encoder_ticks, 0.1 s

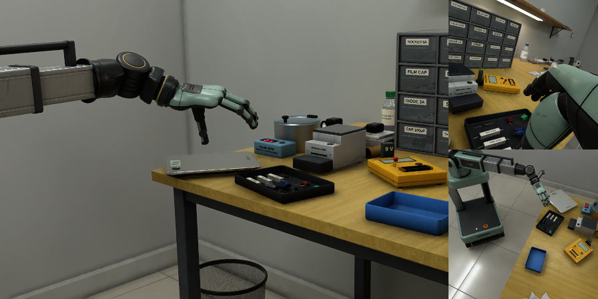R joints -51 90 102 96 125 50 -92, 613 518 128, 44 29 -85, 89 -20 40, 96, tips 15 -12 123, 21 106 124, 4 106 125, -13 107 122. Torso joints 487. Camera 709 -728 364, -8 97 -22, 100 8 -4
1464,3076,102,96,3470,2620,1006,96,15,-12,123,21,106,124,4,106,125,-13,107,122,487

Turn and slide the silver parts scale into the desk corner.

1428,3057,96,90,3480,2550,920,96,15,-12,123,21,106,124,4,106,125,-13,107,122,487
